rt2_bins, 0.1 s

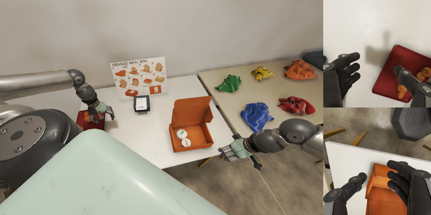R 460 -143 165, 10 18 -98, -88 48 0, 40, tips 0 -30 145, 23 28 147, 0 28 147, -23 28 147. L 274 557 137, 0 -1 -100, -88 47 -1, 67, tips 0 43 145, 23 -41 146, 0 -42 147, -23 -41 147. Base. Head 32 53. Camera 117 41 782, 52 32 -80, 52 -85 0

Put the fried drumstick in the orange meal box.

0 128 128 128 128 128 128 174 128 128 128 128 128 128 128 128 128 128 128 128 124 148 128 128 128 128 117 128 128 128 128 128 128 128 128 128 128 128 128 128 128 128 128 128
